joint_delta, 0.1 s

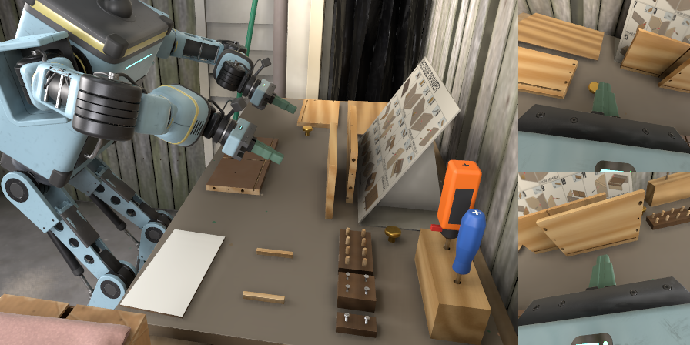R joints 130 44 -118 129 13 -77 -73, 576 -177 113, 90 1 -43, 1 -100 0, 0. L joints 97 46 -81 130 8 -84 -96, 570 169 111, 90 -1 -44, 0 -100 1, 0. Torso joints 341. Base. Camera 701 -1084 551, -16 87 -46, 98 18 0

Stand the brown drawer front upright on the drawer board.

R500501500500499501500501 L500499500500500499500501 B459481500
